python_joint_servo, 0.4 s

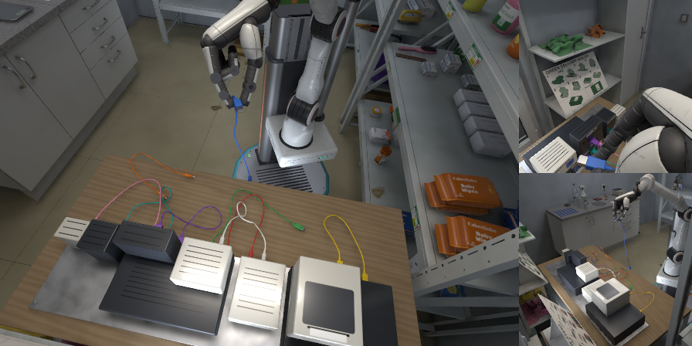R joints 48 -11 70 -32 88 29, 417 -359 448, 55 -1 -83, -3 -100 -1, 1, tips 21 49 176, 23 81 178, 9 64 89, -14 61 79, -31 59 72. Torso joints 284. Base. Camera 854 -434 810, -54 18 -82, 24 97 5
arm.servo_j([0.834, -0.195, 1.219, -0.551, 1.534, 0.509])
arm.gripper.move(0.001)
arm.move_thumb(0.021, 0.049, 0.176)
arm.move_index(0.023, 0.081, 0.178)
arm.move_middle(0.009, 0.064, 0.089)
arm.move_ring(-0.014, 0.061, 0.079)
arm.move_little(-0.031, 0.059, 0.072)
torso.move(0.284)
base.move(0.000, 0.000, 0.000)

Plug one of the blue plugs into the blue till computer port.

arm.servo_j([0.836, -0.193, 1.219, -0.549, 1.532, 0.508])
arm.gripper.move(0.000)
arm.move_thumb(0.024, 0.067, 0.170)
arm.move_index(0.026, 0.062, 0.171)
arm.move_ring(-0.015, 0.061, 0.080)
